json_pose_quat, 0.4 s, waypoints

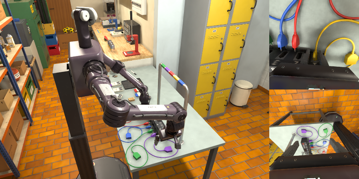R 386 -424 1068, 0 38 -93, -100 -1 0, 110. L 471 100 794, 14 0 -99, -1 100 0, 30. Base. Camera 26 -1089 1873, 23 82 -53, 96 -29 -3
{"right": {"position": [0.386, -0.424, 1.068], "rotation": [0.137, -0.698, 0.690, 0.136], "gripper": 0.110}, "left": {"position": [0.471, 0.100, 0.794], "rotation": [0.070, -0.004, 0.998, 0.002], "gripper": 0.030}, "base": [0.000, 0.000, 0.000]}

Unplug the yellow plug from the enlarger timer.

{"left": {"position": [0.470, 0.100, 0.794], "gripper": 0.000}}
